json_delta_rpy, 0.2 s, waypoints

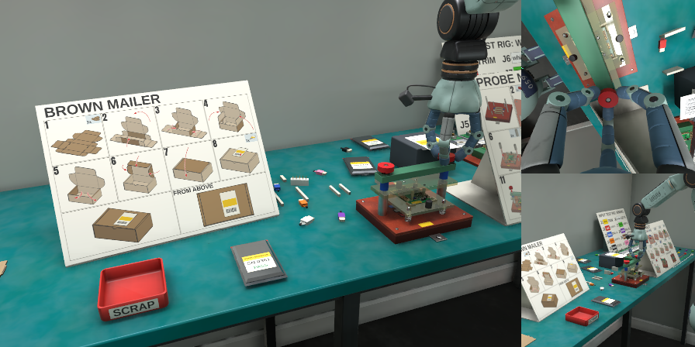R 380 -63 129, 0 0 -100, 64 -77 0, 27, tips 0 -22 147, 19 12 147, -18 10 147. Base. Camera -232 486 424, 89 -24 -39, -28 -96 -5

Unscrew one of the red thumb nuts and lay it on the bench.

{"arm": {"rotation": {"roll": 0.0, "pitch": 0.0, "yaw": 29.5}, "grip": 0.06, "thumb": {"thumb_x": 0.0, "thumb_y": 20.0, "thumb_z": -9.0}, "index": {"index_x": -20.0, "index_y": -14.0, "index_z": -13.0}, "middle": {"middle_x": 19.0, "middle_y": -11.0, "middle_z": -12.0}}}
